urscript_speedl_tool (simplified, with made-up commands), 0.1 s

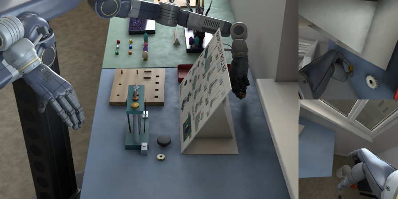R -238 713 993, 0 100 0, 90 0 -44, 96, tips 15 -12 123, 21 106 124, 4 106 125, -13 107 122, -28 104 102. L 328 1071 1598, 36 91 -22, 51 0 86, 10, tips 15 -29 124, 16 -64 126, 6 -44 69, -10 -40 61, -21 -40 55. Base. Camera 1100, -2 56 83, 100 3 0

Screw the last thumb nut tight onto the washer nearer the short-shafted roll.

right: speedl(in_tool([0.000, 0.000, 0.000, 0.00, 0.00, 0.00]), a=5)
right: rq_move(0)
right: set_thumb([0.000, 0.000, 0.000])
right: set_index([0.000, 0.000, 0.000])
right: set_middle([0.000, 0.000, 0.000])
right: set_ring([0.000, 0.000, 0.000])
right: set_little([0.000, 0.000, 0.000])
left: speedl(in_tool([-0.076, -0.002, -0.163, 0.00, 0.00, 0.00]), a=5)
left: rq_move(255)
left: set_thumb([0.000, 0.000, 0.000])
left: set_index([0.000, 0.000, 0.000])
left: set_middle([0.000, 0.000, 0.000])
left: set_ring([0.000, 0.000, 0.000])
left: set_little([0.000, 0.000, 0.000])
set_base([0.000, 0.000, 0.00])
